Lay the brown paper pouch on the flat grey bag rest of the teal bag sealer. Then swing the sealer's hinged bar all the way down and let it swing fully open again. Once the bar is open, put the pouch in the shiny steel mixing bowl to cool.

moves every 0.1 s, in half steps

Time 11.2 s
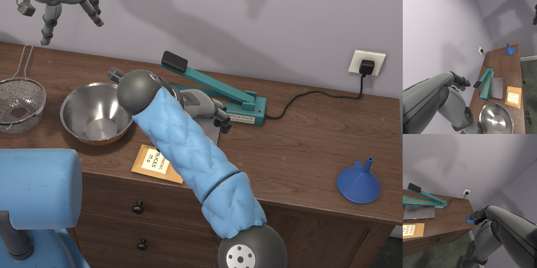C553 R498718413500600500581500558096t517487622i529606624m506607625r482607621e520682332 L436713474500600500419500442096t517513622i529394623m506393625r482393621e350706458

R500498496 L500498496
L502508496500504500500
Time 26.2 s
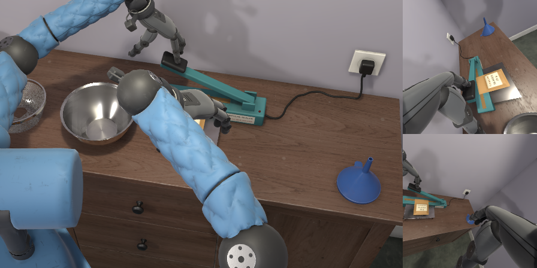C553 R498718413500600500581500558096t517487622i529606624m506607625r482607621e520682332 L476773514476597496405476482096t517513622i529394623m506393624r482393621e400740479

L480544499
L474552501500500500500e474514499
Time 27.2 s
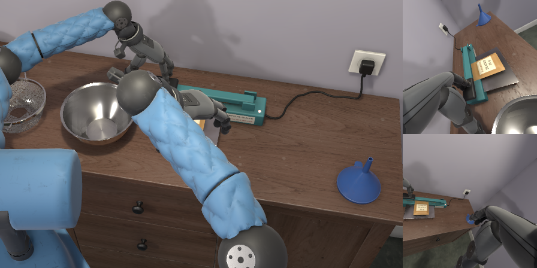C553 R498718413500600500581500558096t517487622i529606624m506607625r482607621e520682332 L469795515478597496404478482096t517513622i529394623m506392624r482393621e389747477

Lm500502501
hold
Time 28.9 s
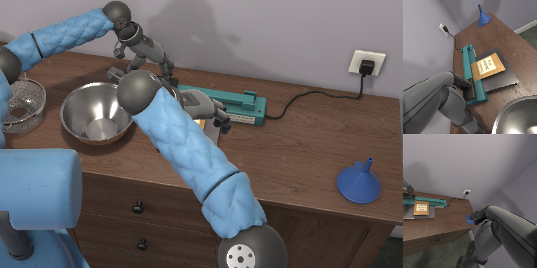C553 R498719413500600500581500558096t517487622i529606624m506607625r482607621e520682332 L469795516479598497404478483096t517513622i529394623m506392624r482393621e389748477

L506462496
L514438495m500503501
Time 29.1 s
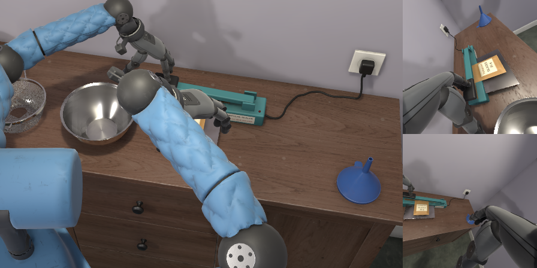C553 R498719413500600500581500558096t517487622i529606624m506607625r482607621e520682332 L470790516477597496404477482096t517513622i529394623m506394626r482393621e390747478

L518424493
L522418491
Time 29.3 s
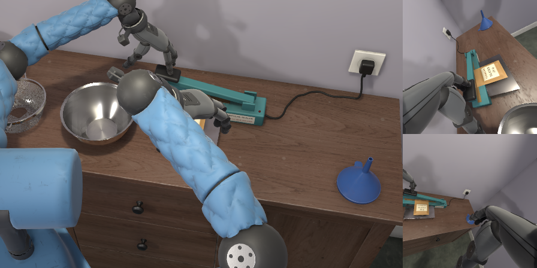C553 R498719413500600500581500558096t517487622i529606624m506607625r482607621e520682332 L472781515477597496404477482096t517513622i529394623m506394625r482393621e393744478

L523418489
L521424479m500501500e530468503
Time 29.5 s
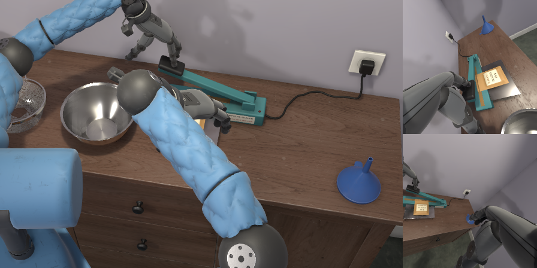C553 R498719413500600500581500558096t517487622i529606624m506607625r482607621e520682332 L474773514476597496405476482096t517513622i529394623m506394625r482393621e397741479

L516436463
L505464434
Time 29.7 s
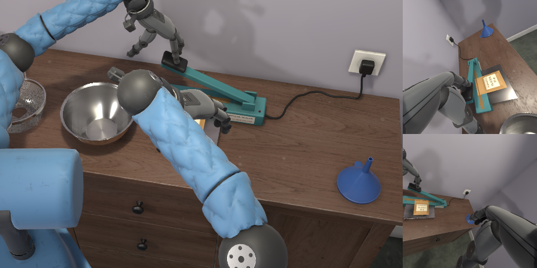C553 R498719413500600500581500558096t517487622i529606624m506607625r482607621e520682332 L476767509476597496405476482096t517513622i529394623m506395625r482393621e398738479

L502492412500502498500m500499499
L514524419498510494500m500498499
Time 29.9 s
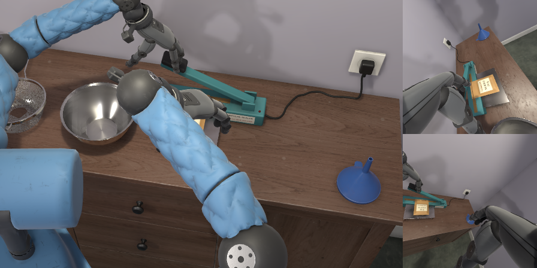C553 R498718413500600500581500558096t517487622i529606624m506607625r482607621e520682332 L476767502476597497404476483096t517513622i529394623m506395625r482393621e394739479

L535544440499518488500
L552558466499522482500
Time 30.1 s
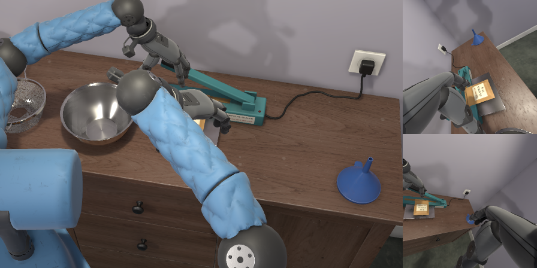C553 R498718413500600500581500558096t517487622i529606624m506607625r482607621e520682332 L481774494482598498402482492096t517513622i529394623m506393624r482393621e393742479

L559564485497526480500
L560566493497528480500
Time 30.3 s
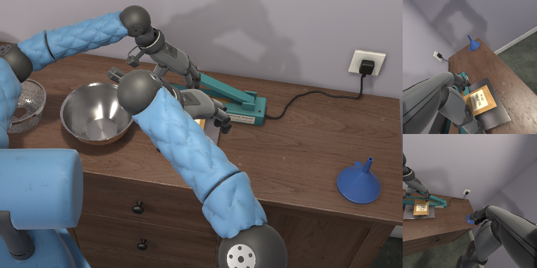C553 R498719413500600500581500558096t517487622i529606624m506607625r482607621e520682332 L488782493489599498401489502096t517513622i529394623m506393624r482393621e396746478

L558568495499526480500
L546572494501520484500
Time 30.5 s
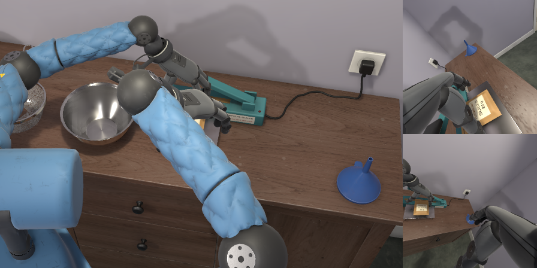C553 R498719413500600500581500558096t517487622i529606624m506607625r482607621e520682332 L495790493496600498401496512096t517513622i529394623m506393624r482393621e399751477

L532570493501514488500
L516556497500508492500
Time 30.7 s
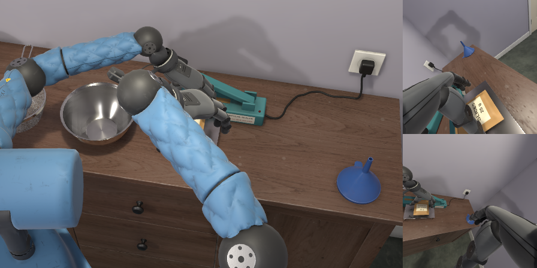C553 R498719413500600500581500558096t517487622i529606624m506607625r482607621e520682332 L498798493500600498401500516096t517513622i529394623m506393624r482393621e402755476

L504538498e506512496
L500516496
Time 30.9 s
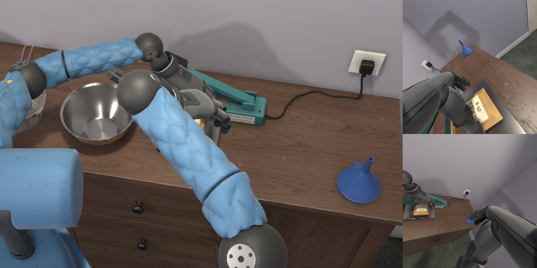C553 R498718413500600500581500558096t517487622i529606624m506607625r482607621e520682332 L498802493500600498401501517096t517513622i529394623m506393624r482393621e402756476

hold
hold
hold
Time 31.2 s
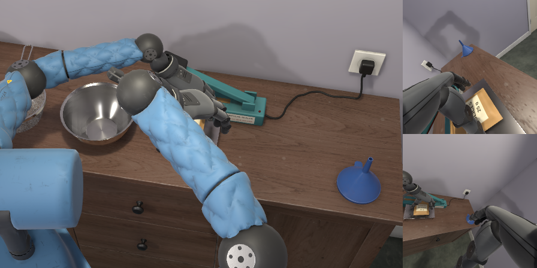C553 R498718413500600500581500558096t517487622i529606624m506607625r482607621e520682332 L498802492501600498401501517096t517513622i529394623m506393624r482393621e402756476

L498516498
L498534498
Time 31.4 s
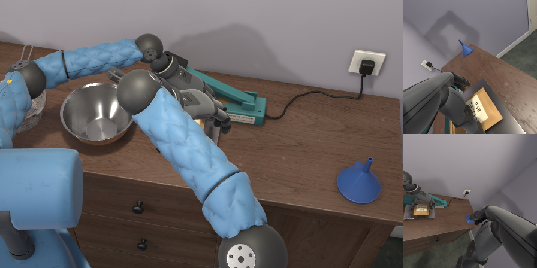C553 R498718413500600500581500558096t517487622i529606624m506607625r482607621e520682332 L498803493501600498401501516096t517513622i529394623m506393624r482393621e402757475

L500536496498500500500
L500532496
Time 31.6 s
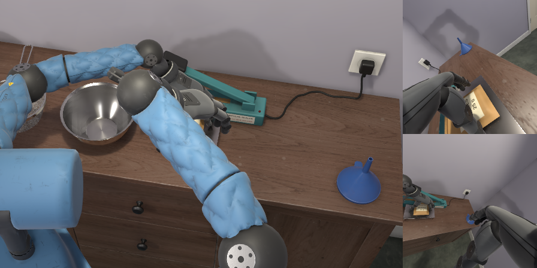C553 R498719413500600500581500558096t517487622i529606624m506607625r482607621e520682332 L498807493500600498401501517096t517513622i529394623m506393624r482393621e402759475

L498524498
L498516498
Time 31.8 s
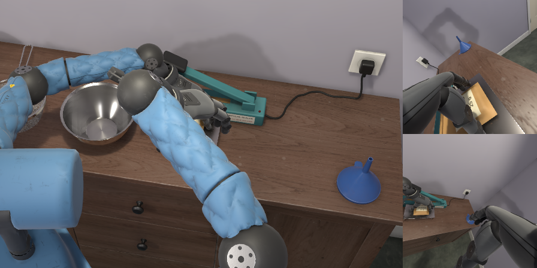C553 R498719413500600500581500558096t517487622i529606624m506607625r482607621e520682332 L498811493500600497401501516096t517513622i529394623m506393624r482393621e402760474

L500506496
hold
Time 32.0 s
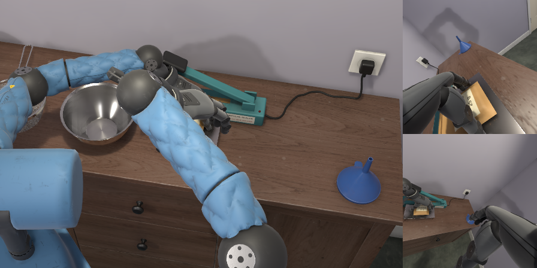C553 R498718413500600500581500558096t517487622i529606624m506607625r482607621e520682332 L498812493501600497401502516096t517513622i529394623m506393624r482393621e402761474

hold
Lt500494502i500502501m500504501r500503500
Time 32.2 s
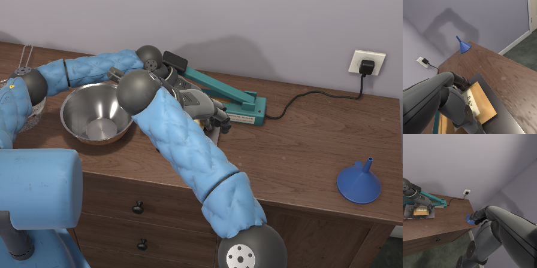C553 R498719413500600500581500558096t517487622i529606624m506607625r482607621e520682332 L498812493502600497401502516096t517513622i529394623m506393624r482393621e402761474

Lt500492502i499508501m500509500r501508500
Li499511501m500513500r501512500
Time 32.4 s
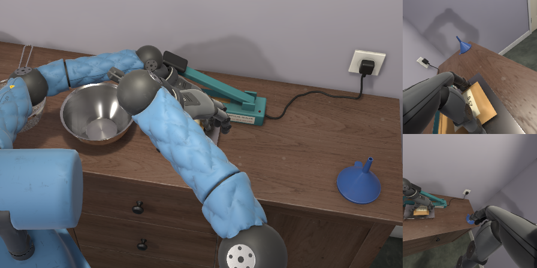C553 R498719413500600500581500558096t517487622i529606624m506607625r482607621e520682332 L499812492502600497401502516093t517508623i528400625m506397624r483399621e402761474

Li499509500r500505500
L496502498t500501500i500497499m500507501r500505500
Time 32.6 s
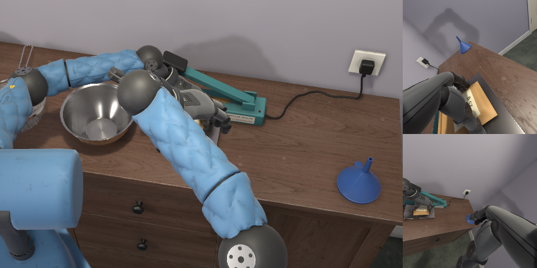C553 R498719413500600500581500558096t517487622i529606624m506607625r482607621e520682332 L499812492502600497401502516089t517508623i528404625m506402624r483403621e402761474

Lt500498501i500497500m500500501r500501500
Lt500494502i500501501m500500501
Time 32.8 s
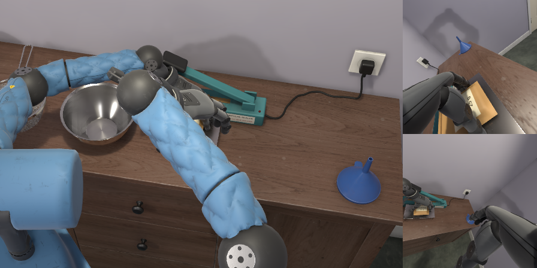C553 R498719413500600500581500558096t517487622i529606624m506607625r482607621e520682332 L499812492502600497401502517090t517508623i528400625m506403624r483404621e402761474

Lt500490503i500505502m500503501r500502500
Lt500491502i500505501
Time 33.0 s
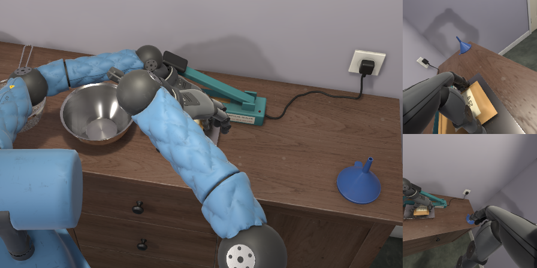C553 R498718413500600500581500558096t517487622i529606624m506607625r482607621e520682332 L498811492502600497401502517087t517505624i528401626m506402624r483404621e402761474

Lt500491502i500505501m500505501
Lm500505500
Lr500503500
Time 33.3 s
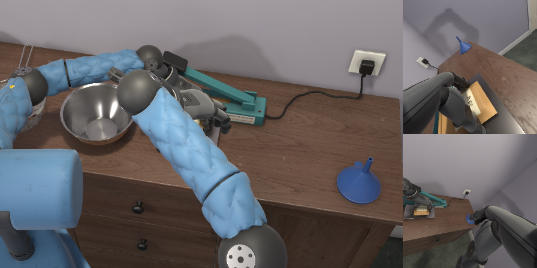C553 R498719413500600500581500558096t517487622i529606624m506607625r482607621e520682332 L499811492502600497401502517085t517505624i528402626m506403625r483405621e402761474

hold
Lm500502500
L496494496
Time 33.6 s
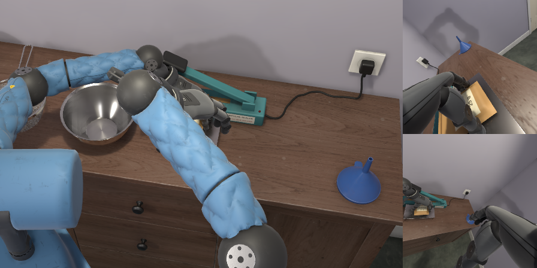C553 R498719413500600500581500558096t517487622i529606624m506607625r482607621e520682332 L499811493501600497401502517083t517504625i528403626m506405624r483406621e403761474

L496482492
L495468474i500504500r500503501
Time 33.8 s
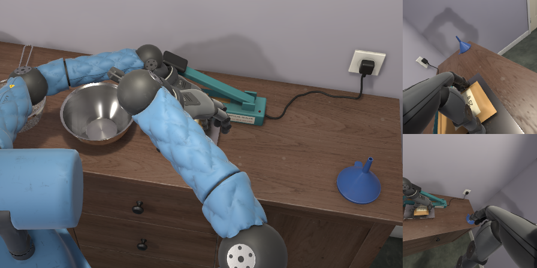C553 R498719413500600500581500558096t517487622i529606624m506607625r482607621e520682332 L498810492500600497401501516081t516503625i528403626m506406624r483406621e402760474

L490454453
L474440447m500501500
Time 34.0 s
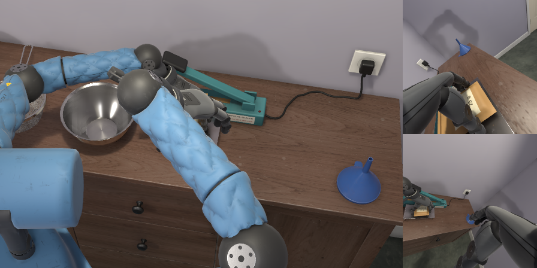C553 R498719413500600500581500558096t517487622i529606624m506607625r482607621e520682332 L497807489501600497401501516081t516502625i528404626m506406624r483407621e399759475

L460428452t501494501i500504501
L442432463r500501500
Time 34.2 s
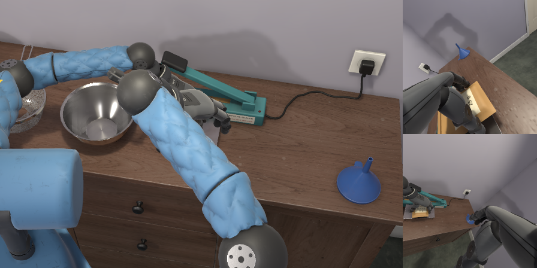C553 R498718413500600500581500558096t517487622i529606624m506607625r482607621e520682332 L493798482501600498401501516079t517501625i528404625m506407624r483408621e393755476

L425446475m500501500
L410466490
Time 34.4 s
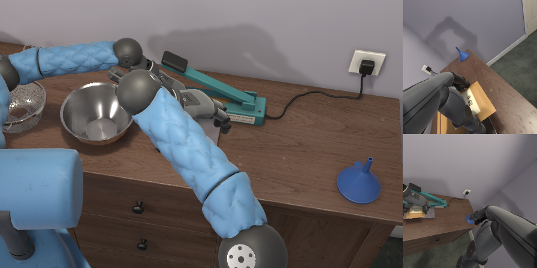C553 R498719413500600500581500558096t517487622i529606624m506607625r482607621e520682332 L485793480501600498401501516079t517501625i528404626m506407624r483408621e385752476

L402484504t500495500
L397494509i500504500
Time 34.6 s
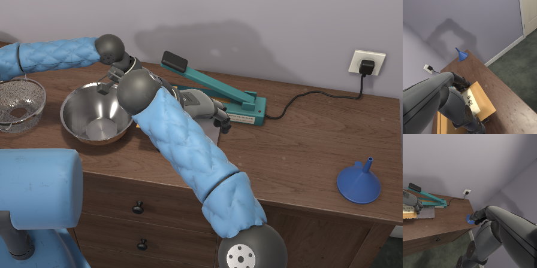C553 R498719413500600500581500558096t517487622i529606624m506607625r482607621e520682332 L477791480501600498401501516078t517501625i528404626m506408624r483408621e375748475

L397498509i500505500m500501500r500501500
L399496509500500500500t500494500m500502500
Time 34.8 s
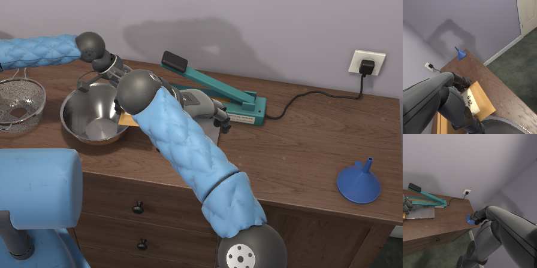C553 R498719413500600500581500558096t517487622i529606624m506607625r482607621e520682332 L463791482501600498401501516077t517500625i528406626m506408624r483408621e364742472

L401498510i500504500r500502500
L405504510t500493500i500505500m500502500
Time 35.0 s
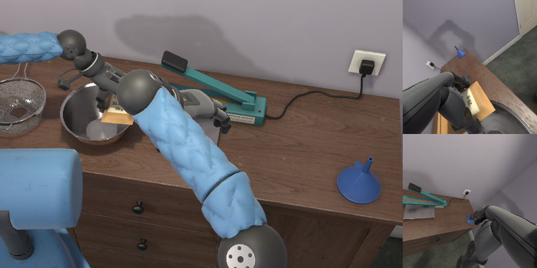C553 R498718413500600500581500558096t517487622i529606624m506607625r482607621e520682332 L452791483501600498401502516075t517499624i528406625m506409624r483408621e355735468

L415510510m500502500
L438514507t500493500i500506500m500503500r500502500
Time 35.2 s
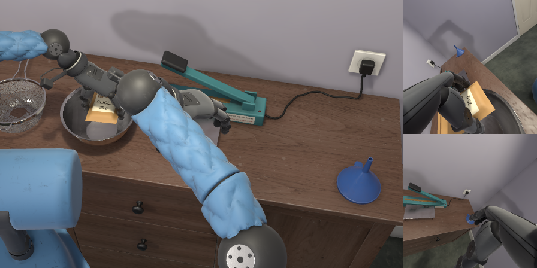C553 R498718413500600500581500558096t517487622i529606624m506607625r482607621e520682332 L442792484501600498401502516073t517499624i528407625m506410624r483409621e349728464

L462516502t500494500i500505500
L482510499t500497500i500503500m500501500r499500500
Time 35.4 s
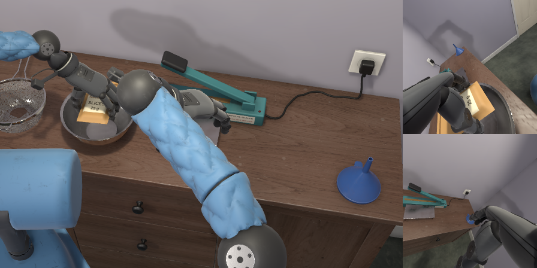C553 R498718413500600500581500558096t517487622i529606624m506607625r482607621e520682332 L438794485501600498401502516072t516498624i528408625m506412624r483409621e347725462

L494502498t501499500i501501500r499500500
Lt501500500i501501500m500499500r499500500
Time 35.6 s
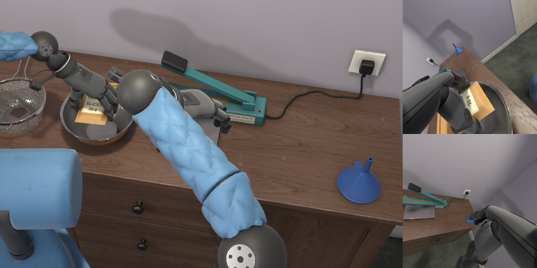C553 R498719413500600500581500558096t517487622i529606624m506607625r482607621e520682332 L437795485501600498401501516072t516499624i528408625m506412624r483409621e347725462

Lt500499500
L500500498t499500500i500500501
